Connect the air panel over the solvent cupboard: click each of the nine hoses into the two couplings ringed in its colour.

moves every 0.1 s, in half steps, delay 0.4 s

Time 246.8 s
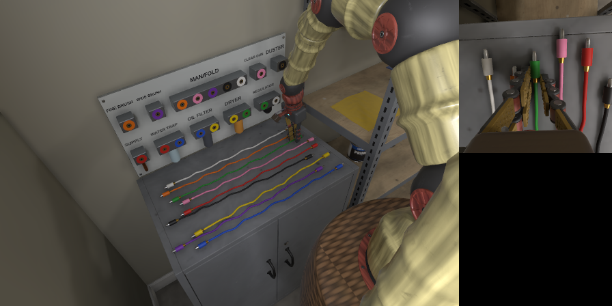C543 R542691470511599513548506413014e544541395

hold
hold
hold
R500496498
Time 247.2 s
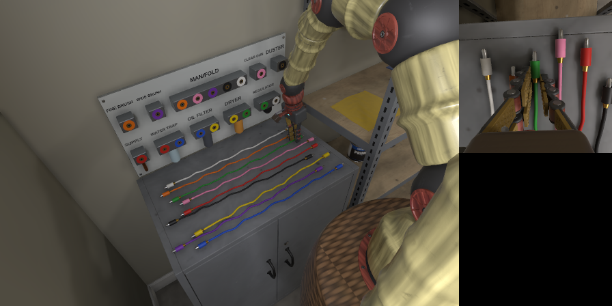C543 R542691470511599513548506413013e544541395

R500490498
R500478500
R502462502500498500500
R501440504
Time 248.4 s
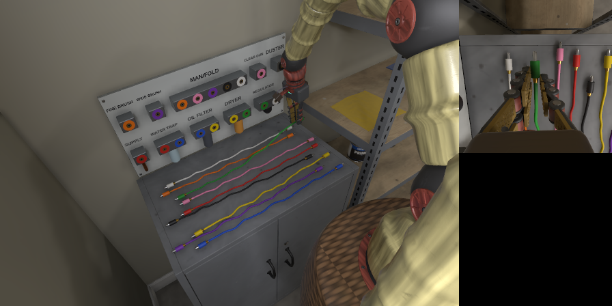C543 R543667474511599513553506415012e546526390

R495442507498480500500
R490470500498474500500
R486488498500468498500
R483504491500464498500
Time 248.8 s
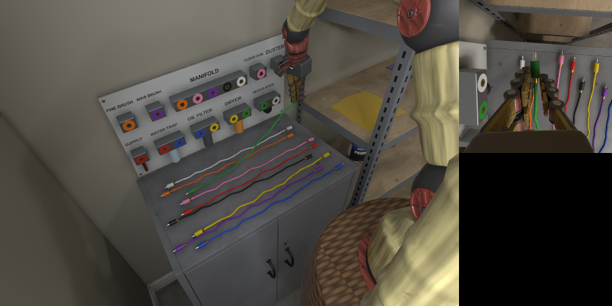C543 R543644479510598514561505421012e547513384

R482510489500462500500
R482514489500460500500
R482514489500460500500
R482516487500462498500
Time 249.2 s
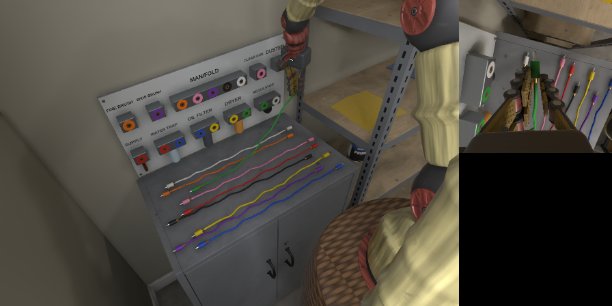C543 R541641479508598515577504436012e547511383

R482516489500462498500
R480516489500460500500
R480516489500460500500
R482516489500462500500
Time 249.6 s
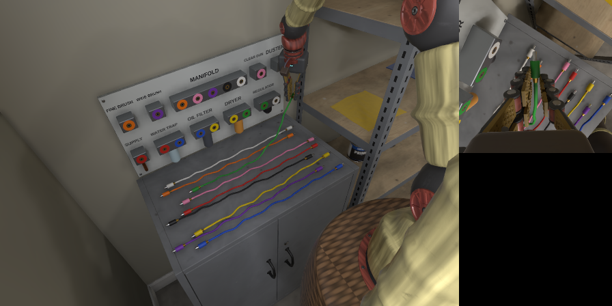C543 R537645477504598517592503461012e546511383

R484516489500462500500
R482514487500462500500
R482514487502460498500
R482514489502460498500
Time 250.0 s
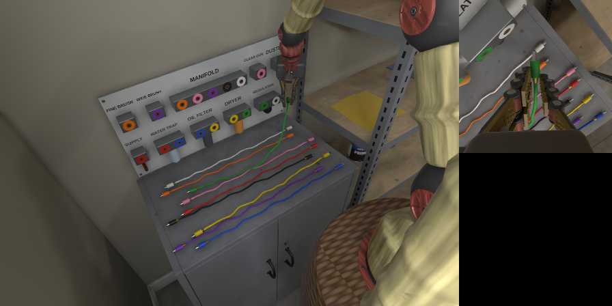C543 R533649476500598518599502488012e545513383

R482516489500462500500
R481516493500462500500
R480514497502464500500
R479512505502470500500
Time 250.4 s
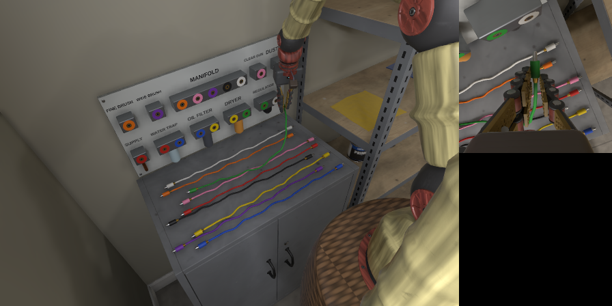C543 R529653474496598518598501517012e544514383

R478512511502476500500
R479510517500484500500
R480506521500490500500
R485502518
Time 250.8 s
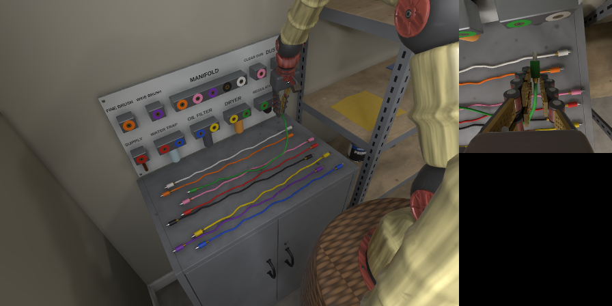C543 R524657474492598517591500542012e543517385

R489500514502498500500
hold
hold
hold
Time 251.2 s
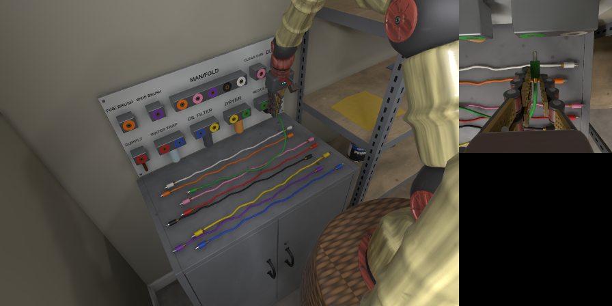C543 R520659478491598516587500549012e542521388

hold
R499498504
R494498509
R492500511500498500500
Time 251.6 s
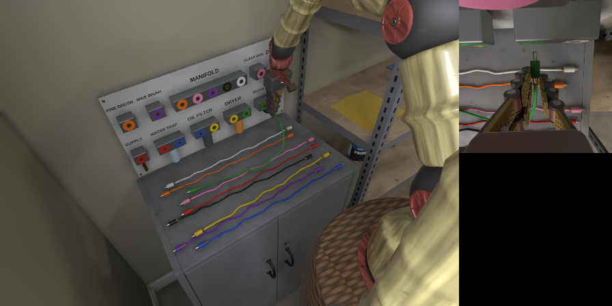C543 R520659479490598517587500550012e541522388

R492500513
R492498513
R494496511
R491494515
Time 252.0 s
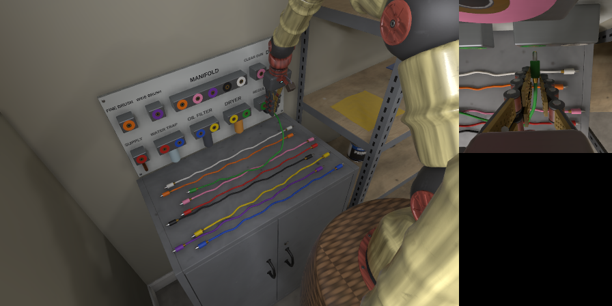C543 R519659481490598517587500550012e541523389

R491494517
hold
hold
R494496513
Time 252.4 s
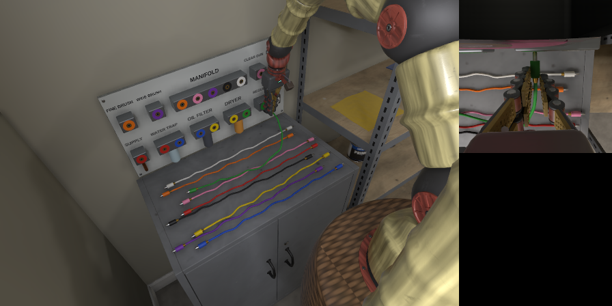C543 R518660482491598515586500550012e540526391

R494496509
R499494504
R502494498
R502490498
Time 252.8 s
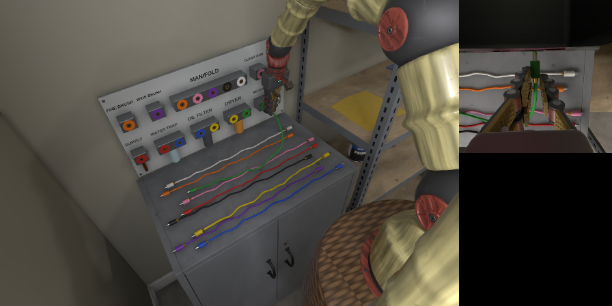C543 R518660482491599515586500551012e540527391

R500488498
R497488504
R492488509
R489486518504500503500
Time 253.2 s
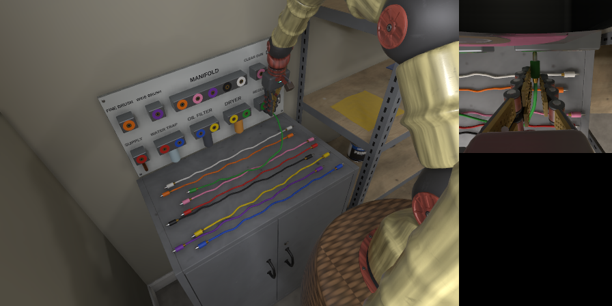C543 R518660482490598516586500551012e540526391

R485486528508500503500
R482484537509500506500
R478482547511500506500
R475482553513500506500
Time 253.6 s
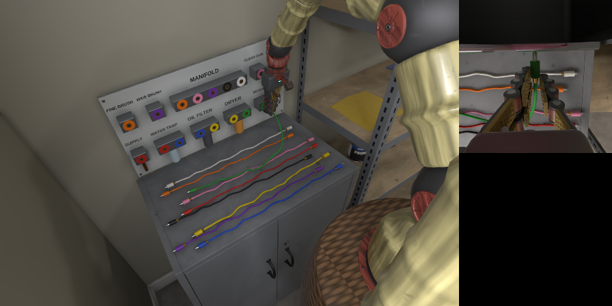C543 R518660482491599514586501550012e540526391

R473482554515500505500
R476482547
R481482541
R485486530512502504500
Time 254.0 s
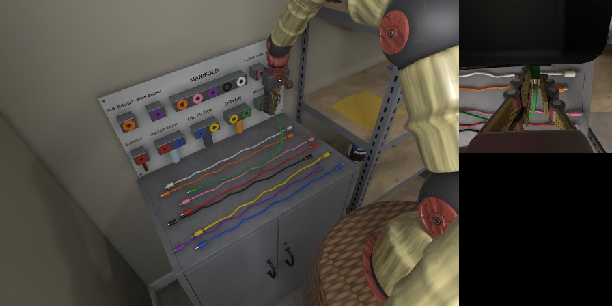C543 R518660483490599514586502551014e540529393

R491488519510502504500
R494490511506500501500
R497492506
R497492504
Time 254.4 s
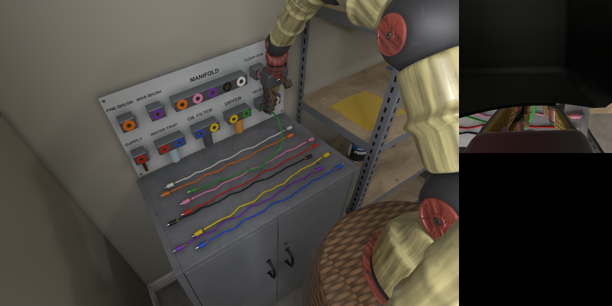C543 R517660484490599514586501551012e539530393

hold
hold
R498492502
R500492500
